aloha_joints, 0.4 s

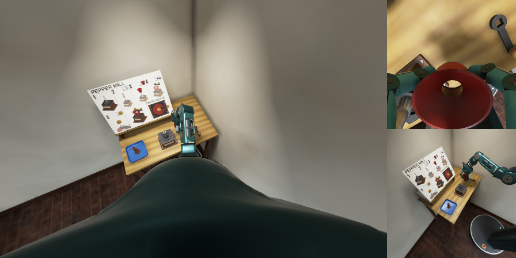R joints 0 23 78 28 -71 134, 561 46 114, 1 0 -100, -73 -69 0, 49, tips 0 -32 152, 29 17 152, -29 17 152. Torso joints 836. Base. Camera 96 -6 874, 50 -4 -87, -8 -100 0
[0.004, 0.398, 1.364, 0.484, -1.248, 2.345, 0.33, 0.000, -0.032, 0.152, 0.029, 0.017, 0.152, -0.029, 0.017, 0.152, 0.836, 0.000, 0.000, 0.000]

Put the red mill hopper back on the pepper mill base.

[-0.122, 0.405, 1.623, 0.495, -1.521, 2.417, 0.23, 0.000, -0.018, 0.148, 0.012, 0.007, 0.146, -0.013, 0.007, 0.145, 0.836, 0.000, 0.000, 0.000]
